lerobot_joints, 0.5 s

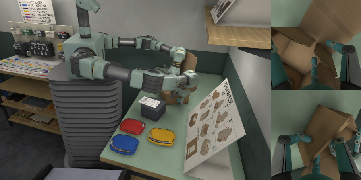R joints 87 27 -101 69 -76 71 93, 586 -64 50, -8 56 -82, -11 82 57, 10, tips 0 -21 132, 6 6 134, -6 6 133. L joints 86 19 -93 64 -119 109 85, 575 121 43, -17 -2 -99, 26 96 -7, 116, tips 0 40 147, 101 -60 122, -33 -25 146. Torso joints 309. Base. Camera 304 -1028 645, 1 87 -49, 100 -1 1
{"right_j1.pos": 86.7, "right_j2.pos": 27.1, "right_j3.pos": -101.0, "right_j4.pos": 69.2, "right_j5.pos": -75.6, "right_j6.pos": 70.8, "right_j7.pos": 92.9, "right_grip.pos": 7, "right_thumb_x.pos": 0.0, "right_thumb_y.pos": -21.4, "right_thumb_z.pos": 131.7, "right_index_x.pos": 5.8, "right_index_y.pos": 6.3, "right_index_z.pos": 133.8, "right_middle_x.pos": -6.3, "right_middle_y.pos": 6.0, "right_middle_z.pos": 133.4, "left_j1.pos": 86.0, "left_j2.pos": 18.5, "left_j3.pos": -93.2, "left_j4.pos": 64.1, "left_j5.pos": -119.0, "left_j6.pos": 109.4, "left_j7.pos": 84.8, "left_grip.pos": 82, "left_thumb_x.pos": 0.0, "left_thumb_y.pos": 39.8, "left_thumb_z.pos": 147.3, "left_index_x.pos": 100.8, "left_index_y.pos": -59.9, "left_index_z.pos": 122.2, "left_middle_x.pos": -32.6, "left_middle_y.pos": -25.4, "left_middle_z.pos": 146.5, "t1.pos": 309.4, "forward.pos": 0.0, "left.pos": 0.0, "turn_left.pos": 0.0}

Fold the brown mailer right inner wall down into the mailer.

{"right_j1.pos": 86.4, "right_j2.pos": 27.2, "right_j3.pos": -100.7, "right_j4.pos": 69.2, "right_j5.pos": -75.3, "right_j6.pos": 70.7, "right_j7.pos": 92.3, "right_grip.pos": 0, "right_thumb_x.pos": 0.0, "right_thumb_y.pos": -17.3, "right_thumb_z.pos": 130.8, "right_index_x.pos": 1.3, "right_index_y.pos": 0.1, "right_index_z.pos": 128.5, "right_middle_x.pos": -1.7, "right_middle_y.pos": 1.0, "right_middle_z.pos": 129.1, "left_j1.pos": 90.9, "left_j2.pos": 20.6, "left_j3.pos": -87.6, "left_j4.pos": 70.9, "left_j5.pos": -117.1, "left_j6.pos": 111.5, "left_j7.pos": 95.3, "left_grip.pos": 80, "left_thumb_x.pos": 0.0, "left_thumb_y.pos": 40.2, "left_thumb_z.pos": 146.3, "left_index_x.pos": 99.0, "left_index_y.pos": -57.6, "left_index_z.pos": 124.5, "left_middle_x.pos": -34.1, "left_middle_y.pos": -22.9, "left_middle_z.pos": 146.5, "t1.pos": 309.4, "forward.pos": 0.0, "left.pos": 0.1, "turn_left.pos": 0.0}
